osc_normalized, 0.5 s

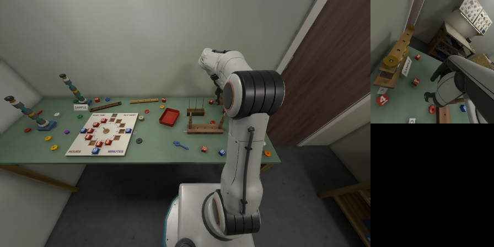R 619 -89 888, -2 1 -100, -30 -95 -1, 25, tips 21 35 177, 21 99 178, 9 62 105, -14 57 94, -30 55 84. Base. Head 0 50. Camera 19 156 1410, 64 0 -77, 0 -100 0

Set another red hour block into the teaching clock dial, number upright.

[0.153, -0.203, -0.242, -0.007, -0.007, -0.062, 0.64, 0.000, 0.000, 0.000, 0.000, 0.000, 0.000, 0.000, 0.000, 0.000, 0.000, 0.000, 0.000, 0.000, 0.000, 0.000, 0.000, 0.000, 0.000, 0.000, 0.000]
